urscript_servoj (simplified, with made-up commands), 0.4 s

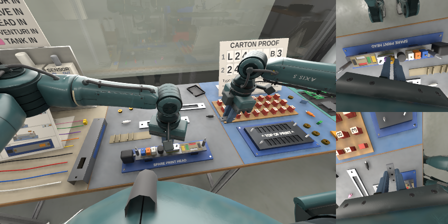R joints 95 64 -98 112 -89 86 -43, 418 -288 927, 0 0 -100, -100 -1 0, 17. L joints 91 7 -100 101 89 -80 -108, 360 -46 881, 0 1 -100, 37 93 1, 10. Torso joints 368. Base. Head -8 45. Camera 109 -11 1298, 70 -10 -71, -14 -99 0
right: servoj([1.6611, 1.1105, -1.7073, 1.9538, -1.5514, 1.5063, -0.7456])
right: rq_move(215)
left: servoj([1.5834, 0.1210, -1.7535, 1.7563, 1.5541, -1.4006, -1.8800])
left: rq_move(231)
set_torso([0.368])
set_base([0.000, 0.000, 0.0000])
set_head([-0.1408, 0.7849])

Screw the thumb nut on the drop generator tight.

right: servoj([1.6556, 1.1095, -1.7104, 1.9513, -1.5558, 1.5001, -0.7472])
right: rq_move(255)
left: servoj([1.5843, 0.1156, -1.7784, 1.7541, 1.5454, -1.3719, -2.6297])
left: rq_move(230)
set_torso([0.370])
